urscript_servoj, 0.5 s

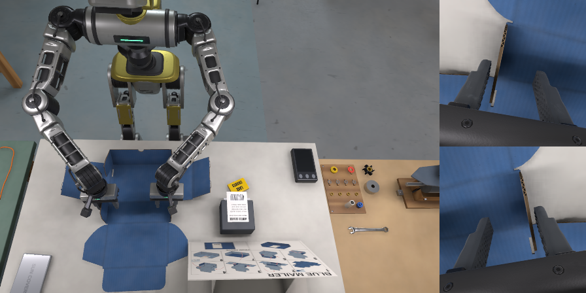R joints 73 14 -83 55 73 -75 40, 585 -91 60, 12 7 -99, 2 -100 -7, 50. L joints 76 19 -90 59 79 -72 43, 581 115 60, 12 -7 -99, 1 -100 7, 50. Torso joints 438. Base. Camera 937 195 1176, -47 10 -88, 4 100 9
servoj([1.2738, 0.2504, -1.4501, 0.9617, 1.2815, -1.3074, 0.7019]) # right
rq_move(140) # right
servoj([1.3261, 0.3322, -1.5667, 1.0353, 1.3762, -1.2498, 0.7430]) # left
rq_move(139) # left
set_torso([0.438])
set_base([0.000, 0.000, 0.0000])

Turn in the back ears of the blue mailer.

servoj([1.2797, 0.1374, -1.4606, 0.7047, 1.3102, -1.3652, 0.5614]) # right
rq_move(186) # right
servoj([1.3164, 0.2161, -1.5743, 0.7765, 1.4137, -1.3238, 0.5917]) # left
rq_move(254) # left
